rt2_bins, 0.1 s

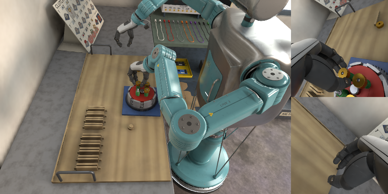R 536 -271 970, 0 0 -100, 100 0 0, 26, tips 15 26 125, 24 68 125, 6 67 125. L 466 20 962, 1 0 -100, -78 63 -1, 21, tips 15 -27 125, 24 -63 126, 6 -63 126. Base. Camera 508 676 1552, -8 -69 -72, -100 4 8

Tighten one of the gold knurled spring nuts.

0 128 128 128 128 128 128 185 128 128 128 128 128 128 128 128 128 129 128 128 129 127 102 209 127 125 127 128 126 128 128 130 128 128 128 128
